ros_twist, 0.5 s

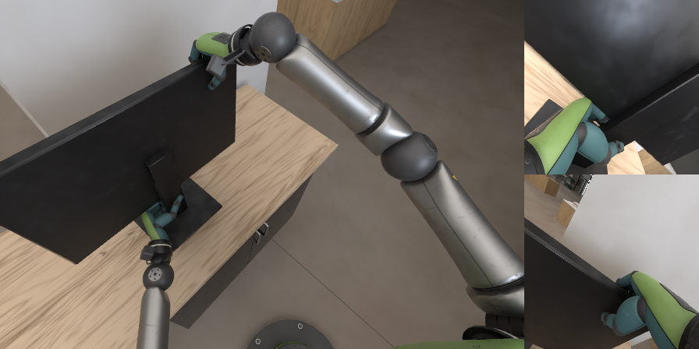R 771 36 1306, 27 10 -96, 91 31 29, 22, tips 15 28 124, 22 65 125, 4 65 126, -12 67 121, -27 73 109. L 702 196 1005, 55 -84 5, -84 -55 2, 14, tips 16 -20 124, 21 -49 125, 4 -50 125, -12 -51 123, -27 -54 110. Camera 289 216 1689, 43 -35 -83, -50 -86 11

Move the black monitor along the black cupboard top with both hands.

right_twist: {linear: {x: -0.031, y: 0.195, z: -0.040}, angular: {x: 0.00, y: 0.00, z: -0.02}}
right_gripper: {position: 0.007}
right_thumb: {thumb_x: 0.000, thumb_y: 0.000, thumb_z: 0.000}
right_index: {index_x: 0.000, index_y: 0.000, index_z: 0.000}
right_middle: {middle_x: 0.000, middle_y: 0.000, middle_z: 0.000}
right_ring: {ring_x: 0.000, ring_y: 0.000, ring_z: 0.000}
right_little: {little_x: 0.000, little_y: 0.000, little_z: 0.000}
left_twist: {linear: {x: -0.033, y: 0.193, z: -0.036}, angular: {x: 0.01, y: 0.01, z: -0.02}}
left_gripper: {position: 0.000}
left_thumb: {thumb_x: 0.000, thumb_y: 0.000, thumb_z: 0.000}
left_index: {index_x: 0.000, index_y: 0.000, index_z: 0.000}
left_middle: {middle_x: 0.000, middle_y: 0.000, middle_z: 0.000}
left_ring: {ring_x: 0.000, ring_y: 0.000, ring_z: 0.000}
left_little: {little_x: 0.000, little_y: 0.000, little_z: 0.000}
